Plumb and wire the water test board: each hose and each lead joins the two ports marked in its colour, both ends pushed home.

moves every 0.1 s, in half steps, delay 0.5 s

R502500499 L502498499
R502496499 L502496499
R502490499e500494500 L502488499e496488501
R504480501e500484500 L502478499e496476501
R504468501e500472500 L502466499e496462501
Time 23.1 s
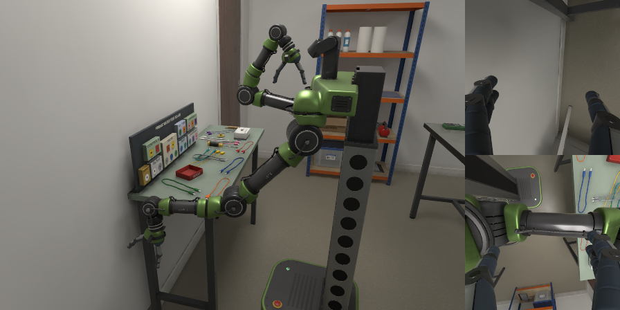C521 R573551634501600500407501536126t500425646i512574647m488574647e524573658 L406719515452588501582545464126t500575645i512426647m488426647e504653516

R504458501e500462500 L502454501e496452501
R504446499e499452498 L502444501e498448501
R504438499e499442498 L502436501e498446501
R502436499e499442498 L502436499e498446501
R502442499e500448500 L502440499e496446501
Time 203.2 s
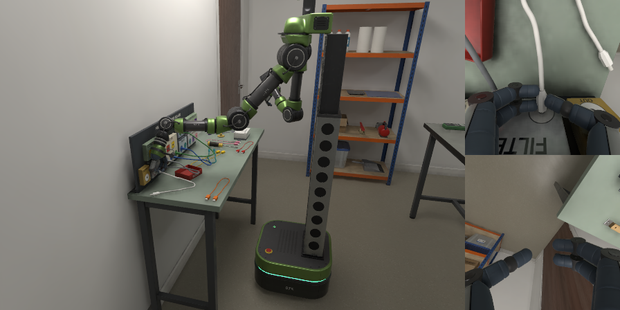C521 R578620804498596530404507472026t500478630i512522630m488521631e599616722 L411655584489599503464499407005t500510626i512488629m488488630e509593608

L506494500
L506494500
L502494501
L497494503
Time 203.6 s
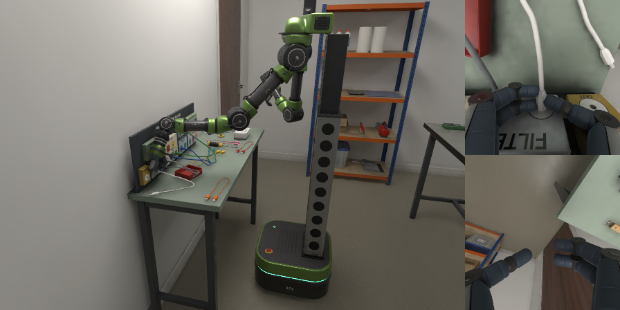C521 R578620804498596530404507472026t500478630i512522630m488521631e599616722 L410654584487599504464498407005t500510625i512488629m488488631e509593608

hold
hold
L497494503
hold
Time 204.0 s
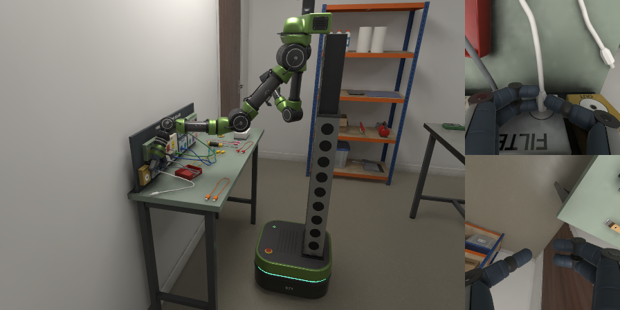C521 R577620805498596530404507472026t500478630i512522630m488521631e599616722 L410654584486599504464498407005t500510625i512488629m488488631e511595608

hold
R485500486506490500500 L498496501t500485489i500514492m500516489
R463500467512480498500 Lt500495497i500505497m500507495
R435498442516468497500 L500498500t500507503i500495501m500495499
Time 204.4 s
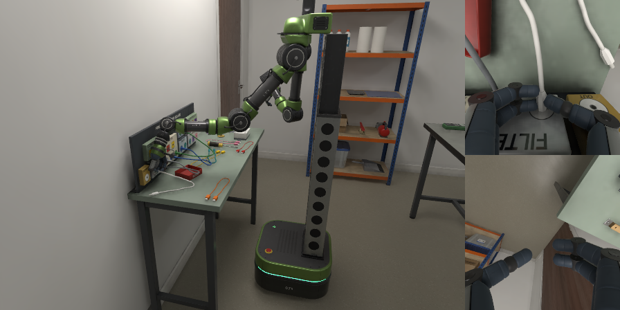C521 R577620804498596530404507472026t500478630i512522630m488521631e599616722 L410654584486599504464498407005t500510625i512488629m488488631e510594608

R413498426514460498500 Lt500512504i500491502m500491500
R398498411510452499500 L500496500t500512504i500490502m500491500
R390498406506448500500 L502492499i500494501m500492500
R385498403504444501500 L510476499t500502500i500498500m500494500
R385498403502442499500 L522458496500498500500
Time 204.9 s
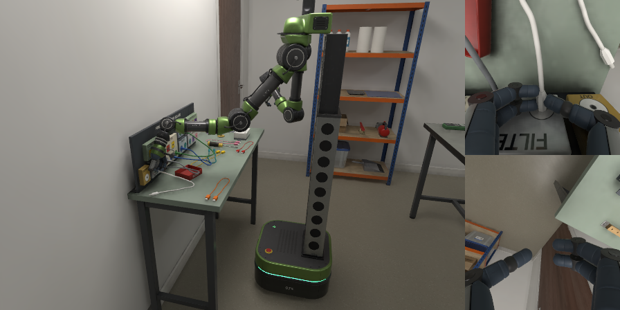C521 R573620801497594533406509466026t500478630i512522630m488521631e603616717 L410654584486599503464498407006t500511626i512488629m488488631e510594608

R385496403498440499500 L548446488500492500500
R385496403494440495500 L580442476502484499500m500502500
R383496403494440493500 L619446464502472499500
R381496404491442492500 L646450456502458499500
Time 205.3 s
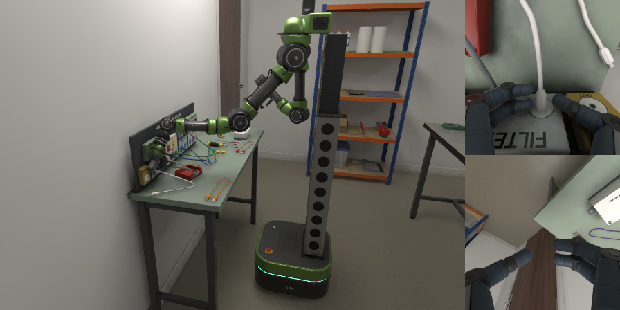C521 R558620789490592538417513446026t500478630i512522630m488521631e609615714 L410654584486599504464498407026t500523630i512479631m488480631e510594608

R381496404491442490500 L661454452500444500500
R381496402490444486500 L667456450499436498500m500501500
R381496402489444484500 L669456449501430498500
R379496403489446483500 L669456449502426499500
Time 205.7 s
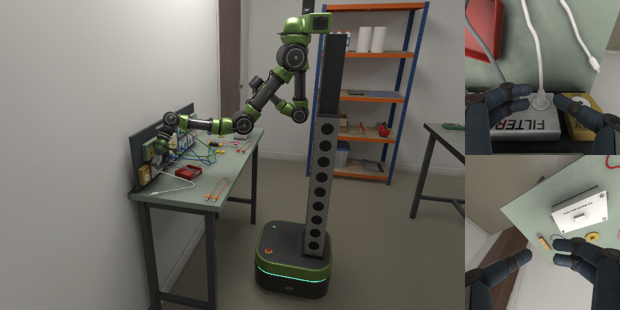C521 R535619770478593531444515418026t500478630i512522630m488521631e607616719 L419645581485599503469498405028t500522629i512479631m488477631e520601608

R380494405489448483500 L670456449497430505500
R380494405490452480500 L671456451490436509500
R380494405490454480500 L671456451483444513500
R380494405492456480500 L670456453480450516500
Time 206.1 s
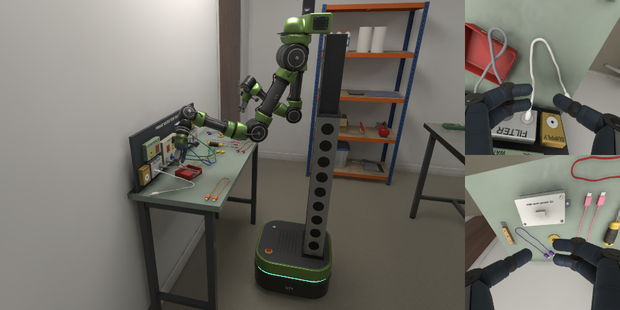C521 R517619755476595521471514405026t500478630i512522630m488521631e597616721 L442638574484599499496499400027t500522629i512479631m488478630e533608608

R380494405493456485500 L660458454481458512500
R381494404497456489500 L646462458485464507500
R386494407498458494500 L617468465494468500500
R393494413499464496500 L586476474501474496500
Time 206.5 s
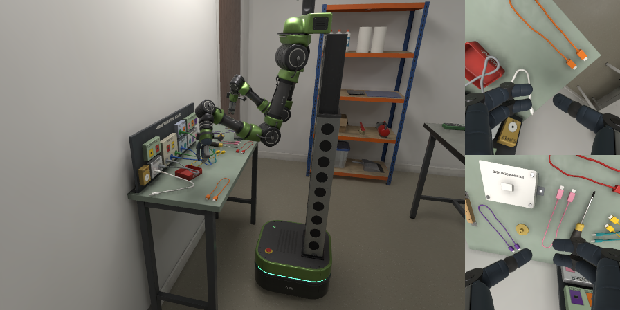C521 R497619738483598509503509400026t500478630i512522630m488521631e578614720 L471630565483598492536498407027t500522629i512479631m488479630e549613608

R411496426499472498500 L550486485505482494500
R431496445499482498500 L525494493
R462496470500490500500
R484496488
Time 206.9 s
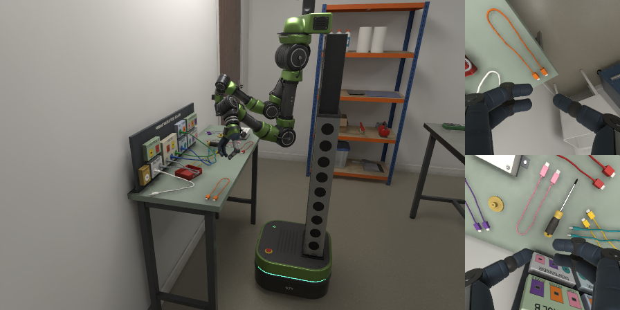C521 R474618719493600502532504405026t500478630i512522630m488521631e555605713 L501622556479595476561493421027t500522629i512479631m488479630e570616614

hold
R502498501
hold
hold
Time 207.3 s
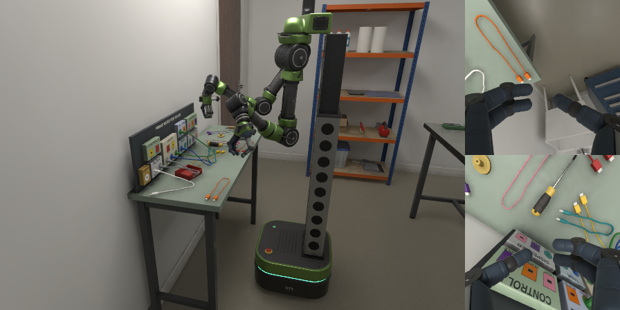C521 R459618706495600501547503412026t500478630i512522630m488521631e546598708 L509620554484596476568493427027t500522629i512479631m488479630e569616614

hold
hold
R504498505
hold
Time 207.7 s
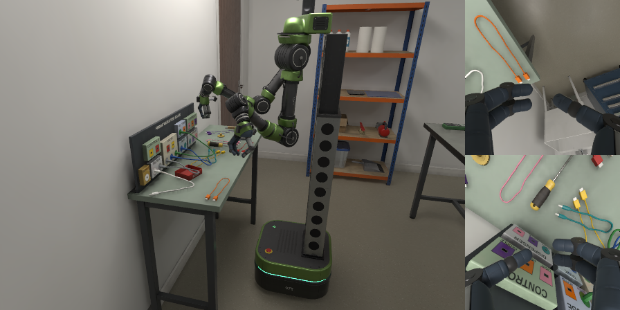C521 R457618705495600501548504412026t500478630i512522630m488521631e545598708 L509620554484596475569493428027t500522629i512479631m488479630e569616614

hold
hold
hold
B500501500
B500505500
